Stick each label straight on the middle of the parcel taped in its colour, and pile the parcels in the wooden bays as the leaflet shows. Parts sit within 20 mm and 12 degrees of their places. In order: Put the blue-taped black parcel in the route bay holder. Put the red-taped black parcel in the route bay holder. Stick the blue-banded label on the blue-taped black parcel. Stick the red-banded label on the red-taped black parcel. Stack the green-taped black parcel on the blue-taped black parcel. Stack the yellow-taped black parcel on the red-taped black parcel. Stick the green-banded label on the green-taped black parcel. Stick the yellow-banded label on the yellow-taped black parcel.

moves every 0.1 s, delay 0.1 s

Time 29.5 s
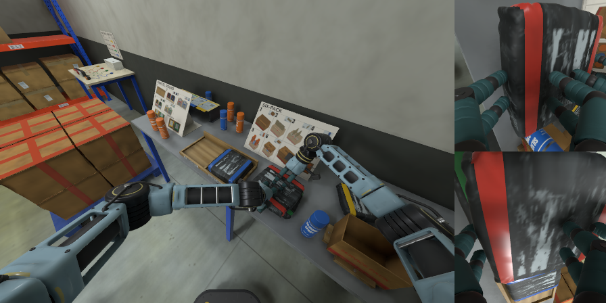C544 R559639349467594496429472435095t518435629i519546633m481546633r481435629e602588278 L535640331546580539561440551047t519529631i519466632m481466632r481529631e435587295 E500544

R440492471499523502500t500509503i500505499m500505499r500512503 L437490499501524498500i500520496m500520496e431474495
R439493471499523503500t500509503i500506499m500506499r500511503 L437490499501524498500i500520495m500520496
R438492471499522503500t500511504i500503500m500503500r500513504 L439489499501524498500i500520495m500520496
R440492472499521503500t500513504i500499500m500499500r500516505 L443490499501523498500
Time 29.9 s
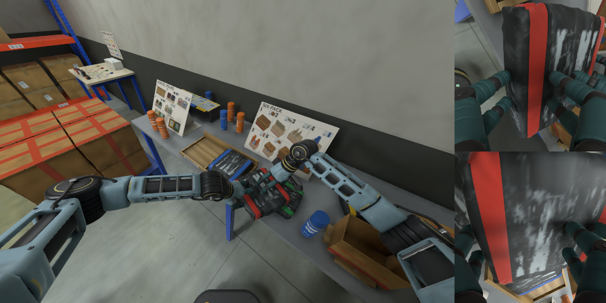C544 R540637340467594506414472457103t518432628i519551632m481552633r481432628e602593274 L513638330555580524573440533042t519529631i519471631m481471631r481529631e412578292 E500544

R444492474499520502500t500516505i500494501m500494501r500521506 L449490500501521498500i500517496
R454494479499516502500t500520505i500488501m500488501r500527506 L462492500501517498500
R465495485499511502500i500489501m500489501r500527506 L476493500501513498500
R478497491m500493500r500525505 L491494499
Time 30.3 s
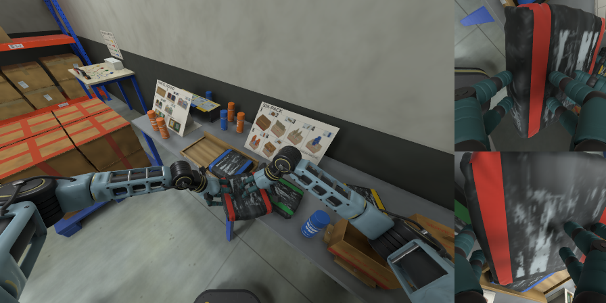C544 R526635334469594512407472476096t518434629i519546633m481542634r481434629e598596275 L497636330559580512578440517041t519529631i519472631m481471631r481529631e401572286 E500544

R486499494t500516504i500496501m500499500r500521505 L500495499
Rt500513503i500499500m500506499r500518504 Li500516497
R493499496500499502500t500511503i500503500m500509499r500515504
Rt500510503i500505500m500510499r500513504 Li500516497
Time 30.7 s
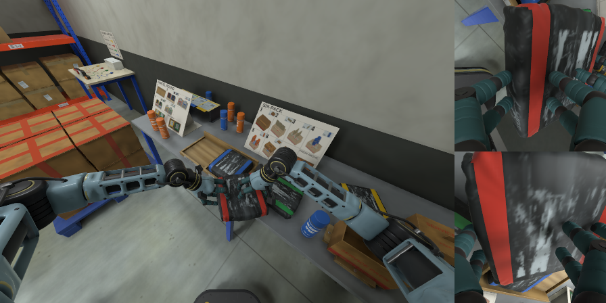C544 R524634333468594513407471478097t518434629i519546633m481545633r481433629e597597275 L495636329559580511579440515042t519529631i519471631m481471631r481529631e399572285 E500544

Rt500509503i500507499m500509499r500511503 L507497499
Ri500505499m500505499r500513504 B501503498
Rt500514504i500497500m500497500r500519505 B503508495
R493499498t500519505i500489501m500490501r500525506 B505513491
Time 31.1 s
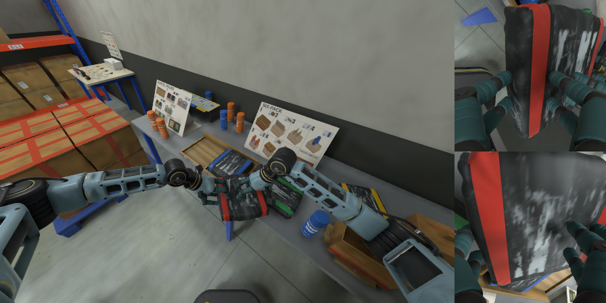C544 R524634333468594513407471478104t518432628i519552632m481551632r481431628e596597276 L495636330559580511579440515041t519529631i519472631m481471631r481529631e398572286 E500544

Rt500520505i500487501m500487501r500528506 Li500514497 B508518488
Ri500491501m500492501r500526506 B510524484
Rt500516504i500496500m500499500r500521505 B512529480
Rt500513504i500501500m500506500r500517505 B514533477
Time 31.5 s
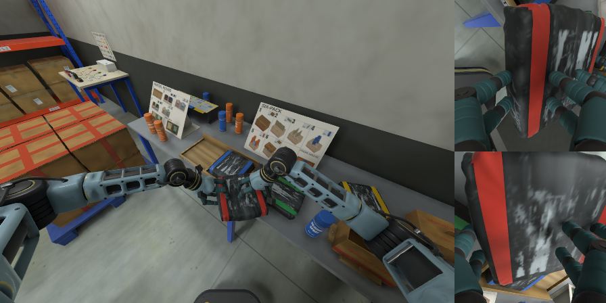C544 R524634334468594513407471478096t518434629i519546633m481541633r481433629e597597275 L494636330559580511579440515042t519529631i519471631m481471631r481529631e399572285 E500544

Rt500511503i500504499m500509499r500515504 B517538474
Rt500510503i500506500m500509499r500513504 B519543471
Rt500510503m500507499r500512504 B520547468
Ri500504499 B522550465
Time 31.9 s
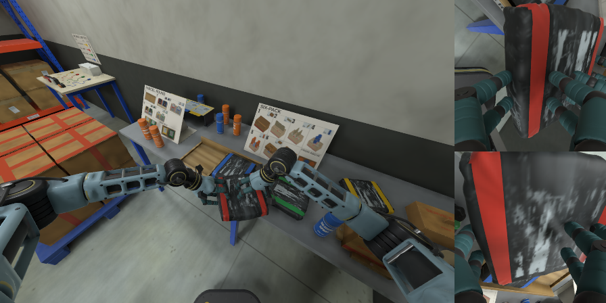C544 R524635334468594513407471478102t518432628i519551633m481550632r481431628e596597276 L495636330559580511579440515042t519529631i519471631m481471631r481529631e399572285 E500544

Rt500513504i500498500m500499500r500517505 B524554463
Rt500517505i500491501m500492501r500524506 B525557461
Rt500518505i500490501m500490501r500525506 Li500514496 B526560459
Rm500493501r500524506 B528562457
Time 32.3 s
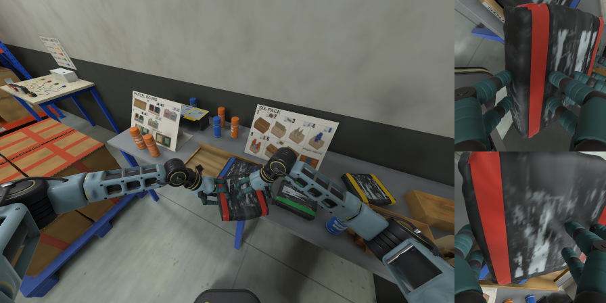C544 R524635334468594513407471478098t518433629i519547633m481546633r481432628e597597276 L495636330559580511579440515042t519529631i519471631m481471631r481529631e399572285 E500544

Rt500516504i500496500m500498500r500521505 B529564456
Rt500514504i500499500m500503500r500518505 Li500514497 B530565455
Rt500512503i500503500m500506499r500516504 B530567454
Rt500511503i500505500m500507499r500514504 B530568453
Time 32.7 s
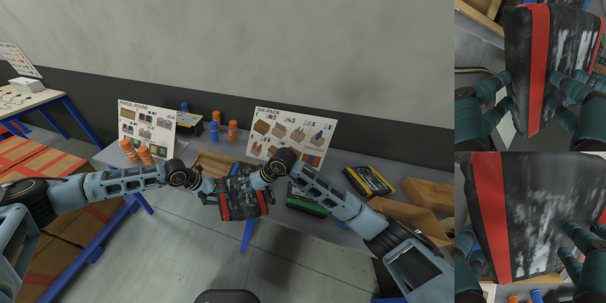C544 R524634334468594513407471478098t518433629i519547633m481546633r481433629e597597275 L495636330559580510579440515042t519529631i519471631m481471631r481529631e399572285 E500544

Rt500510503i500505499m500507499r500513504 B531568453
Ri500504499r500513504 B531567453
Rt500512504i500500499m500501500r500516505 B530567454
Rt500515504i500496500m500496500r500519505 B530566455
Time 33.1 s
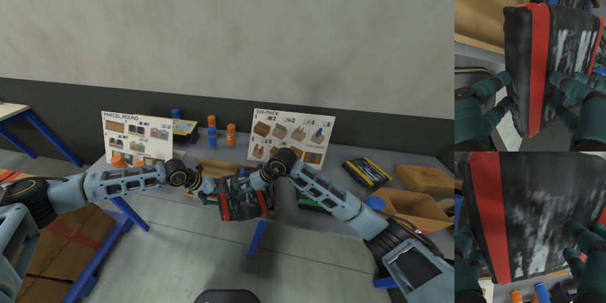C544 R524635334468594513407471478103t518432628i519551632m481552632r481431628e597597275 L495636330559580510579440515042t519529631i519471631m481471631r481529631e399572285 E500544

Rt500516505i500494501m500494501r500521506 B529565455
B528563456
Rt500514504i500499501m500499500r500518505 B527561458
Rt500512504i500501501m500502500r500516505 Li500513498m500518497 B526558460
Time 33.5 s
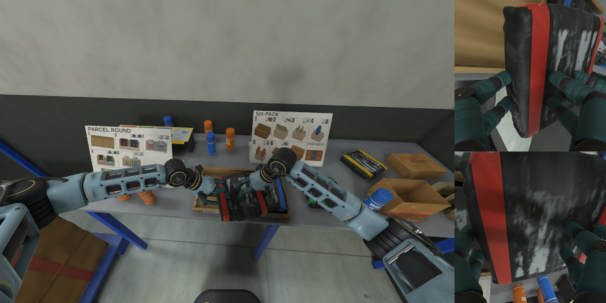C544 R524634334468594513407471478099t518433629i519548633m481547633r481432628e598597275 L495636330559580510579440515042t519529631i519471631m481471631r481529631e400572285 E500544

Ri500502500m500504499r500515504 B525555462
Rm500503500 B523552465
Rt500515504i500498500m500498500r500519505 B521548467
Rt500517504i500494500m500495500r500522505 B519544469
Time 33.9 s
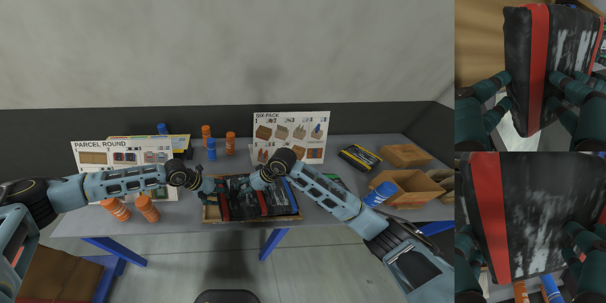C544 R524635333468594513407471478101t518432629i519549633m481549633r481432628e598597275 L495636330559580510578440515043t519529631i519471631m481470632r481529631e400572285 E500544

Ri500493501m500493501r500524506 B517540472
Ri500495500m500496500r500522505 Li500514497m500519496 B515536476
Rt500513504i500500501m500501500r500518505 B513531479
Rt500511504i500503500m500505500r500515505 B511526482
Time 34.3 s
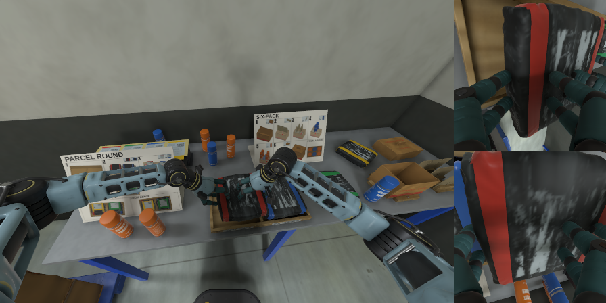C544 R524634333468594513407472478096t518434629i519546633m481544633r481433629e598597275 L495636329559580510579440515043t519529631i519470631m481470632r481529631e400572285 E500544

Rt500510503i500505499m500507499r500513504 Lm500520495 B509520486
Rt500510503i500506499m500507499r500512504 B507515490
Rt500513504i500500499m500501500r500518505 B504510493
Rt500516505i500494501m500495501r500522506 Li500514497
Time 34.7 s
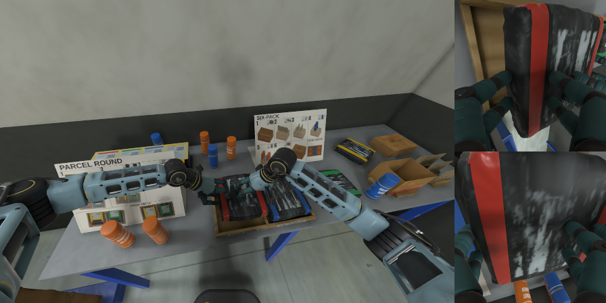C544 R524635333468594512407471478103t518432628i519551632m481551632r481431628e598597275 L495636329559580510579440515042t519529631i519471631m481471631r481529631e400572285 E500544

Rt500518505i500492501m500492501r500524506
Rr500523506
Rt500516504i500496500m500497500r500521505
Rt500515504i500498500m500501500r500520505
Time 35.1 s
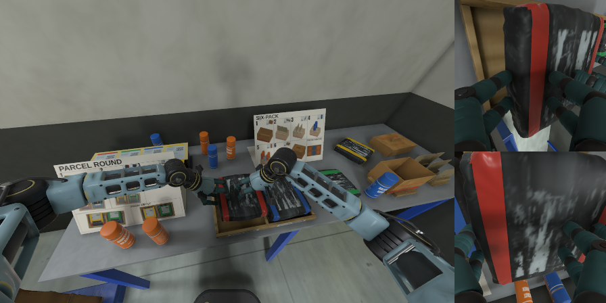C544 R524634333468594513407471478098t518433629i519547633m481544633r481433629e597597275 L495636330559580511579440515042t519529631i519471631m481471631r481529631e399572285 E500544

Rt500513504i500501500m500504500r500517505 Lm500519495
Rt500512503i500503500m500506499r500515504
Rt500511503i500504500m500506499r500514504
Ri500502500m500503499r500515504
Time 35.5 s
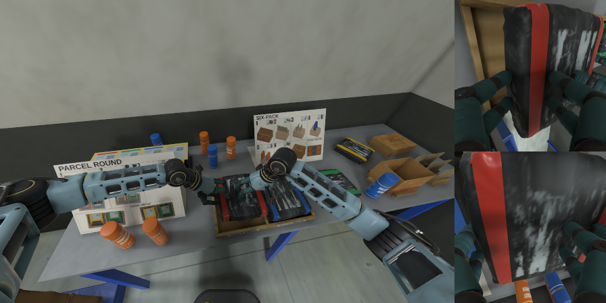C544 R524634333468594513407471478100t518433628i519549633m481548633r481432628e597597275 L495636330559580510579440515042t519529631i519471631m481471631r481529631e399572285 E500544

Rt500513504r500517505
Rt500514504i500498500m500498500r500519505
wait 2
R492502496r500518505 L505500497
R491507495500498502500t500513504i500499500m500501500r500517505 L503505495501499498500i500513497
R489515495i500501500m500502500r500516505 L502513495m500518496
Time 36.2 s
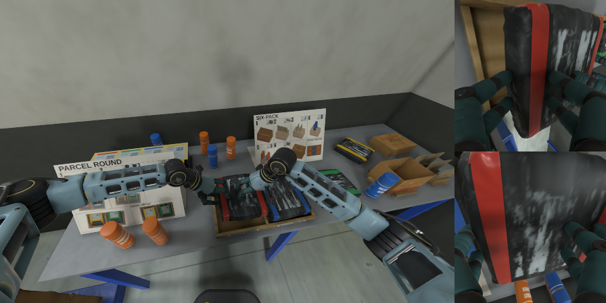C544 R524635333468594513407471478101t518432628i519549633m481548632r481432628e597597275 L495637329559580511579440515042t519529631i519471631m481471631r481529631e399572285 E500544

R488522496500498502500t500512504 L501521496
R489529498m500502500 L502527498501499498500
R490532499t500513504m500501500r500517505 L503530500
R492531500500499501500t500515504i500497500m500497500r500519505 L505529501i500512497
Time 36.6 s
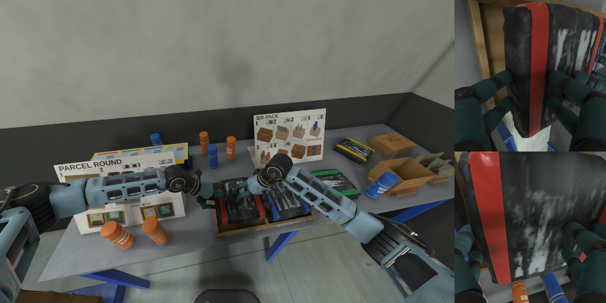C544 R522643333467594512407471476102t518432628i519550633m481550632r481431628e595600274 L493645329559580511578440516042t519529631i519471631m481471631r481529631e400576284 E500544

R493527500t500516505i500495501m500495501r500522506 L506527501
R493522499t500517505i500494501m500495501 L506521501
R494518497t500515504i500496500m500498500r500520505 L506516499
R493512497i500499500m500501500r500519505 L507510499
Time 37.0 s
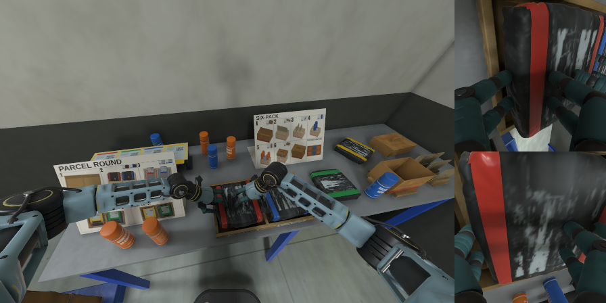C544 R522653334468594512407471476099t518433629i519548633m481546633r481432629e593602273 L493654329559580511578440516042t519529631i519471631m481471631r481529631e402580284 E500544

R494507497t500513504r500518505 L507506499m500518496
R494503497i500501500m500503500r500516504
R494502497t500511504i500502500m500504500r500515504
Rt500511503i500503500m500504499r500514504
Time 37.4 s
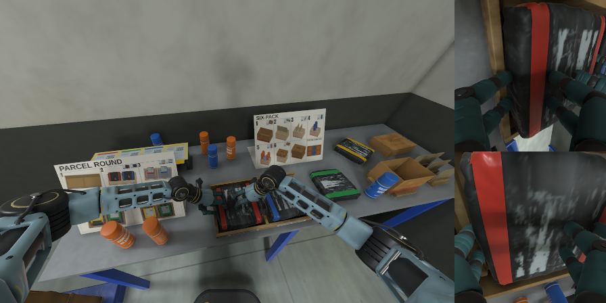C544 R522655334468594512407472476099t518433629i519548633m481547633r481433629e593602273 L493657330559580512578440516042t519529631i519472631m481472631r481529631e403581284 E500544

Ri500501500m500502499r500515504
Rt500514504i500497500m500497500r500519505 Li500511498m500516497
Rt500511503r500515504 Lt500504500i500507499m500512498r500504500
R495501498t500504501i500499500m500499500r500505501 L505498499i500506499m500511498
R497501498t500499500i500502500m500503500r500499500 L502498498t500503500i500505499
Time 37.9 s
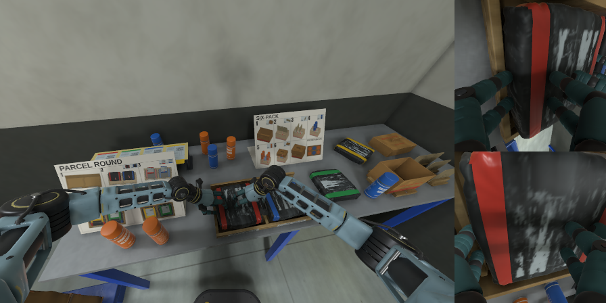C544 R522655334468594512407472476100t518432628i519549632m481547633r481432628e593602273 L492657330559580512578440516045t519532631i519471631m481472631r481531631e403581284 E500544

R500499498t500497500i500504500m500506500r500497500 L497496498i500505499m500510498
R503496499 L494493497i500504499m500509498
R505487500 L493485497i500502500m500507499
R505477500r500501501 L493477497i500495501m500502500
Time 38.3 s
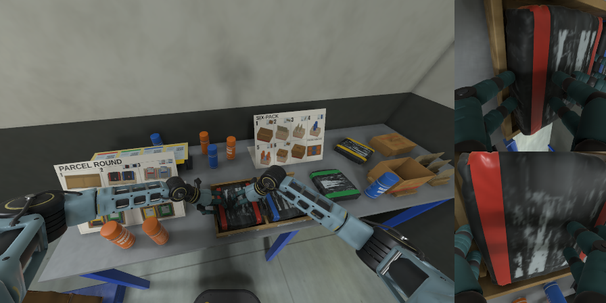C544 R522654334467594511408470476107t518429628i519552632m481553633r481429628e594602272 L491655329560579512577439516042t519533631i519475630m481478629r481533631e400580282 E500544

R503465502501498500500t500505502i500508500m500507500r500505502 L493468501499498500500i500493501m500495501
R500459505502495498500t500507502i500509499m500508499r500507502 L492461506499495501500i500493501m500490501
R496458511503490495500i500508499m500507499r500507503 L487456515497489502500m500490501e490476501
R492461517504485492500t501504502m500504499r500505502 L482453524496484504500
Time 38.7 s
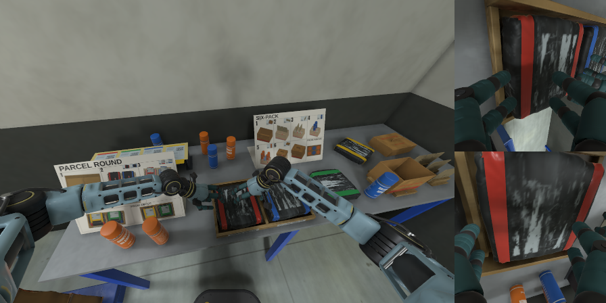C544 R522641336468594512409473470108t518435630i519560632m481560632r481434630e595598276 L487643331559580515577440521049t519533631i519468631m481471631r481533631e396574282 E500544

R489464521504481490500m500503499 L478451530495480505500m500496500
R488466523505479489500 L476449533495478505500m500498500
R488466524506478489500t500501500 L476448534495477505500
R489466523506478489500i500501499 L476448534495477505500
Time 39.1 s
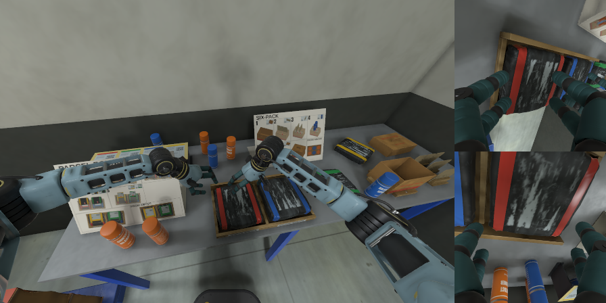C544 R519629344477597510416486448108t519437631i519562632m481562631r481437631e587591287 L479625342549584523572446543050t519533631i519467631m481468631r481533631e394565282 E500544

R489466523506479489500 L477448535495477506500
R489466523506479489500 L477448535494477506500
R488466524506479489500 L476448535494476506500
R488466524506478489500 L476449535494476506500
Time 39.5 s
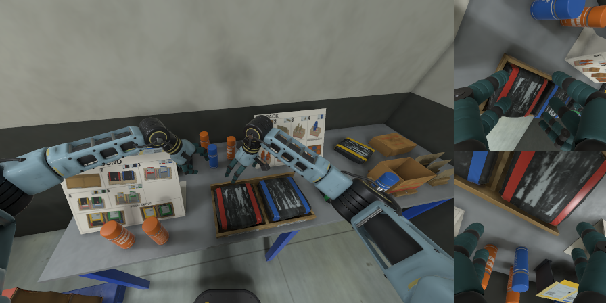C544 R515618352487598512432500427109t519438631i519562631m481562631r481437631e578581296 L470608355536589529560454566050t519533631i519467631m481468631r481533631e396557285 E500544

R487464524507477489500 L475452536495475506500
R487463525507476488500 L474457539495474506500e524475518
R486459527508474487500 L472474542494472507500
R486458529508473486500 L471492544494471507500
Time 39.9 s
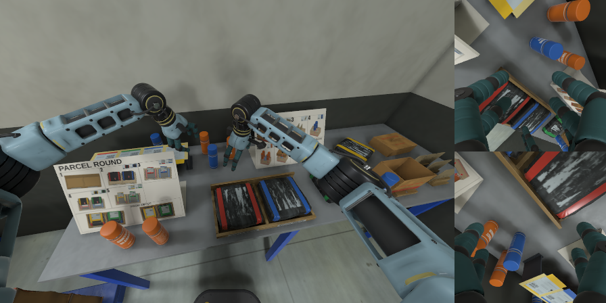C544 R510605362497599517457514411109t519438631i519562631m481562631r481437631e567569302 L461593369521593531539463584050t519533631i519467631m481468631r481533631e403549291 E500544

R488462526508476488500 L474505539494474507500
R490470520506482491500 L480511530496479506500
R495482511504489495500 L488509517498487504500
L495505507
